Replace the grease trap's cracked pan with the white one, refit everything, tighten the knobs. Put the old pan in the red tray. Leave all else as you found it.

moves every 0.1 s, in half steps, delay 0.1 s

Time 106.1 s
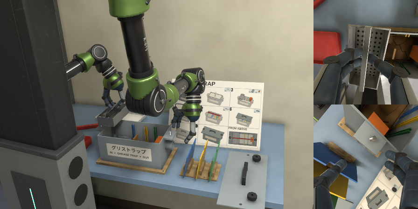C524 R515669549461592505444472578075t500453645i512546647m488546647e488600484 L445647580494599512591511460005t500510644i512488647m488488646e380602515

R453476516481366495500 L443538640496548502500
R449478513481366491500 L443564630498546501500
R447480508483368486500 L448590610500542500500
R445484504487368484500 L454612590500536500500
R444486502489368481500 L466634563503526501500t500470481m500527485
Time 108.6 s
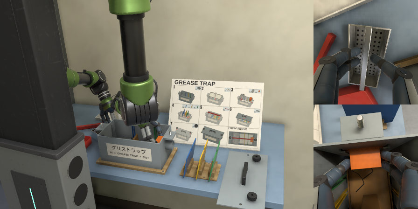C524 R492681552548586482467499406055t500464645i512536647m488536647e482602468 L430692614498599512567510426023t500520645i512480647m488480647e393595548

Rt500501500i500499500m500499500
Rt500514497i500490498m500489498
Rt500528491i500479495m500479494
Rt500537485i500472491m500471491
R499500498t500535486i500472492 L499492498
Rt500535486i500471491m500470491 L499460498
R499496498 L502424495
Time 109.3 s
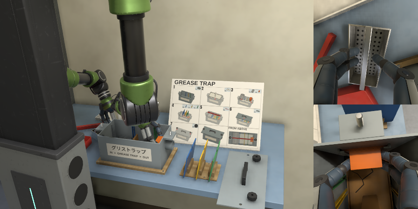C524 R492682552548586482467499406049t500467644i512533646m488534646e482602468 L430691614498599512567510426025t500522645i512480647m488480646e393595547

R499476498 L510386483500496500500
R499450498 L522368464500490500500
R499412498 L546382430499480503500
R499378498 L569412398499472503500
R501354497 L587448370499466503500
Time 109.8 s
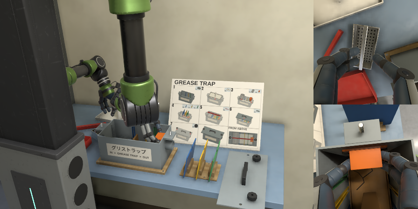C524 R492675552547586482467499406049t500467644i512533646m488534646e483602465 L433671610497599512570510430025t500522645i512480647m488480646e390599537

R508346494500506500500 L596472360499462503500
R542366486498526501500 L598486355499460503500
R583400475498548501500 L597496357498458501500
R622448464498570501500 L597506357498460501500
R643490457498584501500 L595518363498464501500
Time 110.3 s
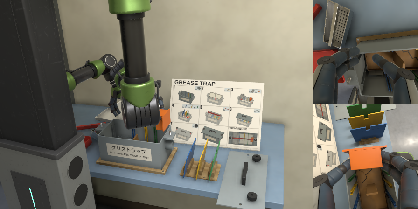C524 R499646549543587475453499412049t500467644i512533646m488534646e483601463 L454664580491599510587513453025t500522645i512480647m488480646e385601519

R654522453497592499500 L578538383497472499500
R654538453499590498500 L557550412499480498500
R640540456499576498500 L531544447499488498500
R618536461499560498500 L515526474
R579524472499536498500
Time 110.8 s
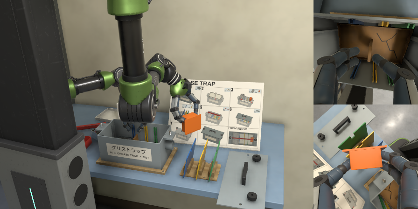C524 R529651540520587455412497454049t500467644i512533646m488534646e482602474 L467672561488599508594514468025t500522645i512480647m488480646e384602517

hold
R515504494501506497500
hold
hold
hold
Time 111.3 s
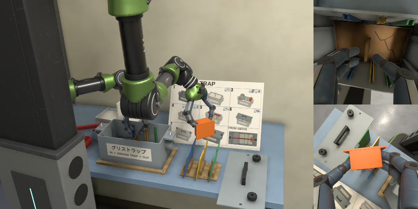C524 R536653537516587453407497464049t500467644i512533646m488534646e483602475 L467672560489599508594513468025t500522645i512480647m488480646e384602517

hold
hold
L500498500
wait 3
L497520497500498500500t500495500i500505500m500505500
L496542495
L494552496t500495500i500505500
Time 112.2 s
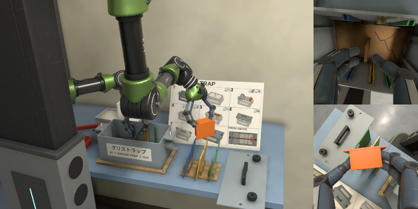C524 R536653537516587453407498464049t500467644i512533646m488534646e483602476 L467675560489599507594513469019t500518646i512483647m488483647e384602517

L497548497t500495500i500505500m500505500
L497532499t500495500i500505500m500505500
Lt500495500i500505500m500505500
Lt500495500i500506500m500505500
Lt500495500i500506500m500505500
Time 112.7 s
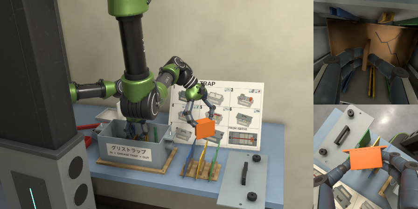C524 R536653537516587453407498464049t500467644i512533646m488534646e483602476 L467682560489599507594513469006t500512646i512489647m488489647e385601518

Lt500499499i500502499m500501499
Lt500487493i500511494m500510495
Lt500475485i500520489m500519490
Lt500468478i500526485m500526486
Lt500469480
L499494498t500470481
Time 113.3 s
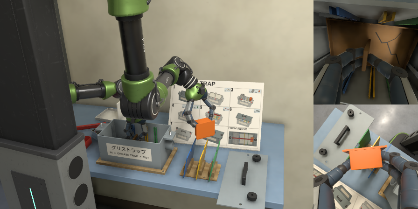C524 R536653538516587453407498464049t500467644i512533646m488534646e483602476 L467682560489599507594513469001t500509644i512491646m488490646e385602518

L499476498t500471481
L499452498
L499414498
L499382498
L499356498
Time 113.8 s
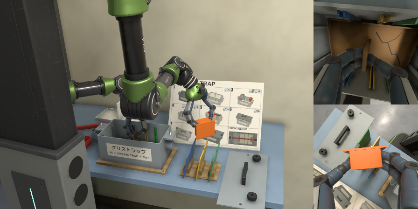C524 R536653537516587453407498464049t500467644i512533646m488534646e483602475 L467673560489599508594513469001t500509644i512491646m488490646e383602517

L495346498
L477350503500500500500
L452364510499500498500
L413394521
L375426528497502497500
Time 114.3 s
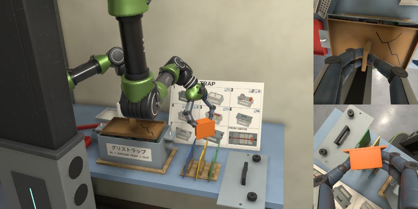C524 R537653537516587453407498464049t500467644i512533646m488534646e483602476 L463644561490599508594512469001t500509644i512491646m488490646e380602515

L351458534
R497498497 L342480538
L342494538500500500500
L343504540500498500500
L345512539
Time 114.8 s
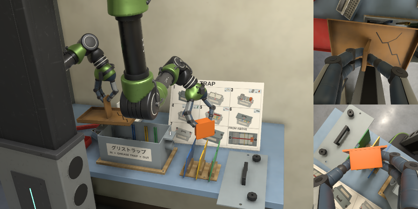C524 R536653537516587453407498464049t500467644i512533646m488534646e483602475 L437637568492600506594509468001t500509644i512491646m488490646e372601505

L345520539501498502500
L344528538502496504500
L343534536
L344542533502496505500
L347550530502498505500
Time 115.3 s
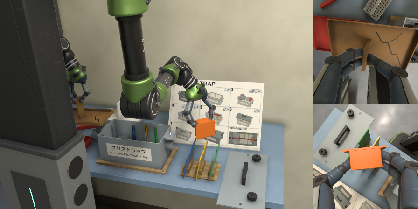C524 R536653537516587453407498464049t500467644i512533646m488534646e483602475 L402641577492599506595509470001t500509644i512491646m488490646e379599495

L351558528502500505500
L356568526501502506500
L370584522501502506500
L388600518501504506500
L422610512
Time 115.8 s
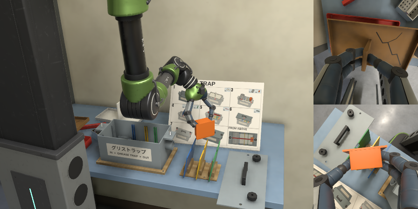C524 R536653537516587453407498464049t500467644i512533646m488534646e483602475 L373655583490599507595512470001t500509644i512491646m488490646e384601502

L456608504t500472482i500526485m500526486
L482578499
hold
L499512498501500502500
hold
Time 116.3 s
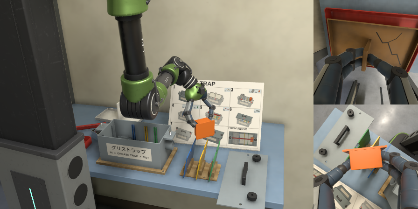C524 R536653537516587453407498464049t500467644i512533646m488534646e483602475 L365672584488599507594514469001t500509644i512491646m488491646e384601505

hold
L503526497501498502500
Rt500534488i500470491 L507552495502496504500
L508562494500494504500
L507552495
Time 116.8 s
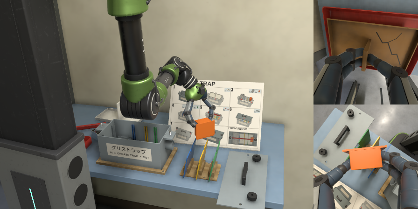C524 R536653537516587453407498464049t500467644i512533646m488534646e483602475 L366677584486599508594515470001t500509644i512491646m488491646e384601505

L505530496501496502500
L503514497
hold
hold
hold
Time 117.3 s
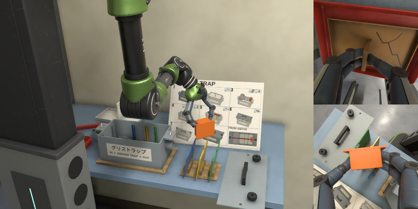C524 R536653537516587453407498464049t500467644i512533646m488534646e483601475 L367682584485599507595516473001t500509644i512491646m488490646e384601506

L499500498t500485493i500514494m500514494
Lt500501500i500501500m500501500
Lt500502500i500499500m500499500
L499500498t500502500i500497500m500497500
Lt500503500i500497500m500497500
L500492500t500508501i500491500m500492500
L503462503t500509501
L511432510504502498500m500494500
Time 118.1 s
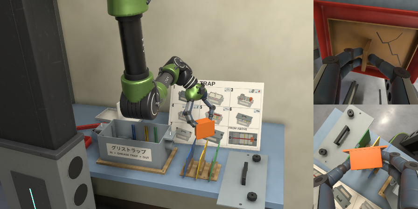C524 R536653537516587453407498464049t500467644i512533646m488534646e483602475 L367682584485599507595516473015t500516645i512484647m488484646e384601505

L540424537507504497500
L572432569513504494500
L598452595518506492500
L609470610522508490500
L614484612526508489500
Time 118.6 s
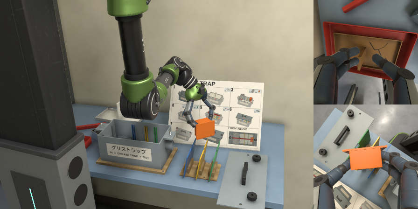C524 R536653537516587453407498464049t500467644i512533646m488534646e483602476 L378669596488598515594516471024t500521645i512480647m488480646e381601509

L615490613527508488500
L615492613529508485500
L615492613529510485500
L615492613529510485500
L618494615529510485500
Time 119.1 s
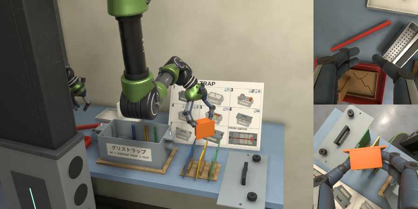C524 R536653537516587453407498464049t500467644i512533646m488534646e483602475 L402667620497594533594514468024t500521645i512480647m488480646e381601523

L616496615529510485500
L616498615527508486500
L613506614525508487500
L609516610523508488500
L589532590518506490500
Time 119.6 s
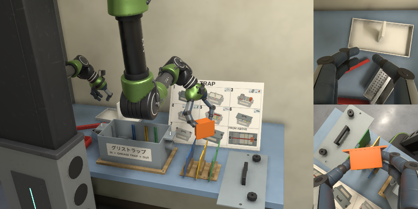C524 R536653537516587453407498464049t500467644i512533646m488534646e483602475 L424667642507587548593512465024t500521645i512480647m488480646e386599538

L566546565514504492500
L538538536
L515522515
hold
hold
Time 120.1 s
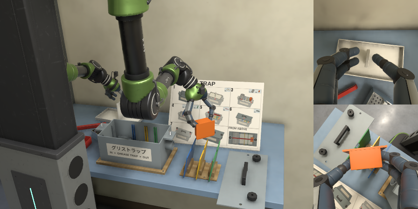C524 R536653538516587453407498464049t500467644i512533646m488534646e483602475 L437674655512582555592511463024t500521645i512480647m488480646e392592554

hold
hold
L501522497t500496500i500505500m500505500
L502540495500498500500
L501550493t500496500i500505500
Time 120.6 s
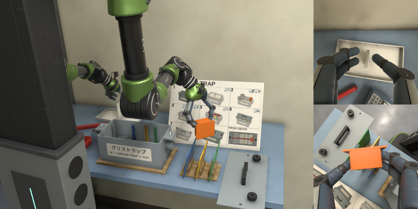C524 R536653537516587453407498464049t500467644i512533646m488534646e483602475 L438676655513582555592510463021t500520645i512482647m488482646e392592556

L500544496t500496500i500505500m500505500
L500530496t500496500i500505500m500505500
Lt500496500i500505500m500505500
L498504496t500496500i500505500m500505500
L498500496t500496500i500505500m500505500
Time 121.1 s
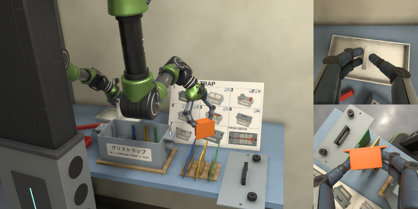C524 R536653537516587453407498464049t500467644i512533646m488534646e483602475 L438683655512582556593510464008t500514645i512488647m488488647e394589560

Lt500496500i500501500m500505500
Lt500494498i500505498m500505498
Lt500481490i500515492m500514492
Lt500471481i500525486m500524486
Lt500469479i500526485m500525485
L499494498m500526485
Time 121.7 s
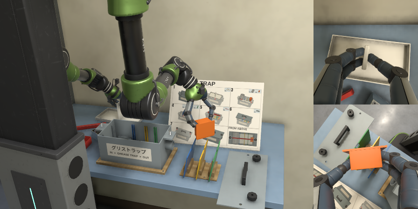C524 R536653537516587453407498464049t500467644i512533646m488534646e483602475 L438684655512582555593510464002t500510644i512491646m488491646e394589560

L499476498t500471481i500526486m500526486
L501452497
L503424492
L505402481501498502500
L511396451
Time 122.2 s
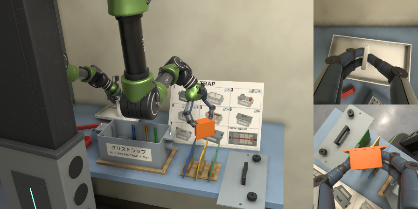C524 R536653537516587453407498464049t500467644i512533646m488534646e483602475 L438678655512582555593510464001t500509644i512491646m488491646e393592555

L522402421501496502500
L532416392
L540428376501494502500
L542438366
L543442359501494502500
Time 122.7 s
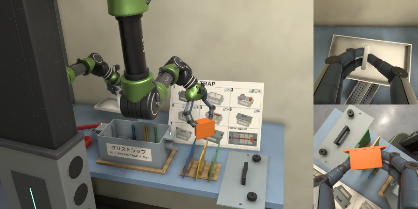C524 R536653537516587453407498464049t500467644i512533646m488534646e483602475 L444658636509582556594512467001t500509644i512491646m488491646e387600530

L543446354
L544450352500494500500
L544454352500494500500
L545458349500494500500
L545462349501496502500
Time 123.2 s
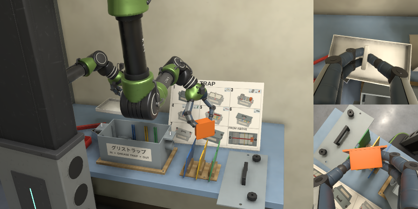C524 R536653537516587453407498464049t500467644i512533646m488534646e483602475 L453648606506582556595513471001t500509644i512491646m488491646e377602511

L544466350500496500500
L544474350500496500500
L541482349499496498500
L540494352501496497500
L537512360
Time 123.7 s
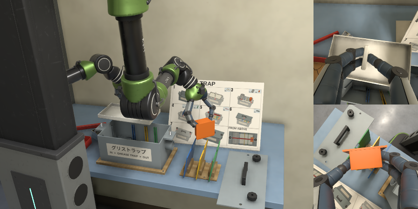C524 R536653537516587453407498464049t500467644i512533646m488534646e483602475 L462642576504582557595514474001t500509644i512491646m488491646e366600508

L526540395501498497500
L516564436499498498500
L505556472
L502534488
hold
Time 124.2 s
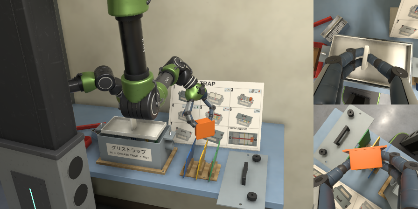C524 R536653537516587453407498464049t500467644i512533646m488534646e483602475 L466650559503582558596513476001t500509644i512491646m488491646e364600511

hold
Lt500472482i500527485m500527485
hold
hold
L500500500
L501506502500498500500
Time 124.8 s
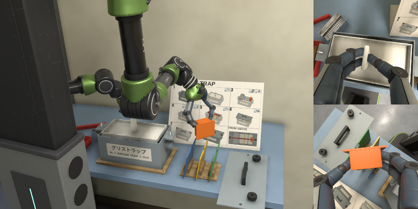C524 R536653537516587453407498464049t500467644i512533646m488534646e483602475 L467652559504582557596513475001t500509644i512491646m488491646e364600511

L500516500
L499522498
L499526498
L499520498
hold
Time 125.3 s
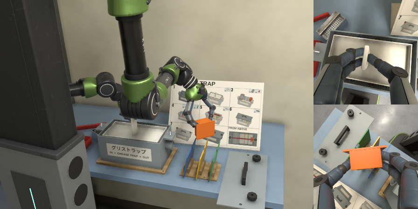C524 R536653537516587453407498464049t500467644i512533646m488534646e483602475 L467656559503582557596513476001t500509644i512491646m488491646e365600511

L499504498
L499500498
hold
hold
L499524498
L499552498
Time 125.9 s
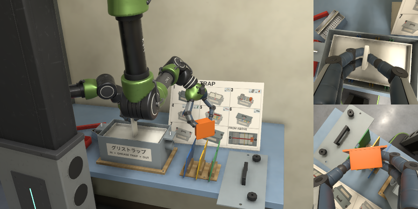C524 R536653537516587453407498464049t500467644i512533646m488534646e483602475 L467657559503582557596513476001t500509644i512491646m488491646e365600511

Ri500470490m500469490 L498576496
L499586498
L499590498
L499586498
L497570497
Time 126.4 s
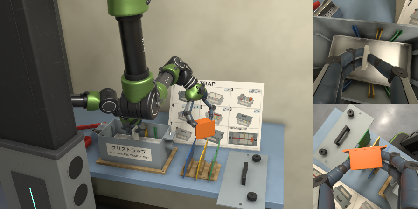C524 R536653537516587453407498464049t500467644i512533646m488534646e483602475 L467675559503582557596513476001t500509644i512491646m488491646e368601512

L498550496
L498528496
hold
hold
hold
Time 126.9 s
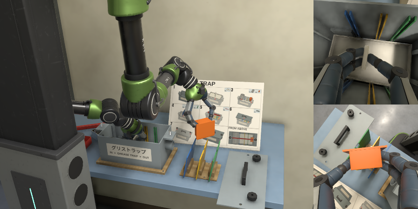C524 R536653537516587453407498464049t500467644i512533646m488534646e483602475 L467682559503582557596513476001t500509644i512491646m488491646e371601513

hold
Lt500485492i500514493m500515493
Lt500499500i500501500m500501500
Lt500501500i500499500m500499500
R494496501500498500500 L497498499t500502500i500497500m500497500
R466486508500488500500 L497498499t500503499i500497499m500497499
R434474518500474500500 L497492499t500508500i500491500m500491500
R399462529500454500500 L496462502498502501500t500511500i500490500m500490500
R377460534500440500500 L490428511496504500500t500507501
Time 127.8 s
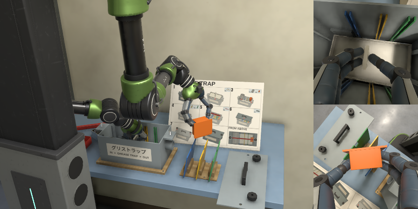C524 R530651539520587455410498456049t500467644i512533646m488534646e482602472 L467681559503582557596513476015t500517644i512484646m488485646e370601512

R364466538501430502500 L470410541488510503500
R359478537501424502500 L448410575483518505500t500501501
R359500537501424502500 L428426606475528509500
R366524537501426502500 L419442625472534510500
R392550527499438503500 L414462633470538511500
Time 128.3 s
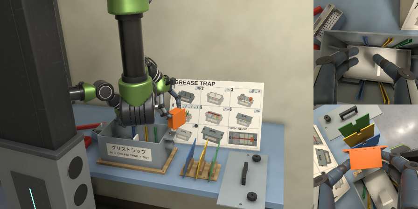C524 R506646547538587468438498421049t500467644i512533646m488534646e482602465 L460667569505587549594513467027t500523645i512478646m488479646e366600507

R426566519499452503500 L413478641469540514500
R460556509 L409496642469540518500
R482534504502486504500 L409512642470540522500
L412538634473536523500
L418562623475532522500
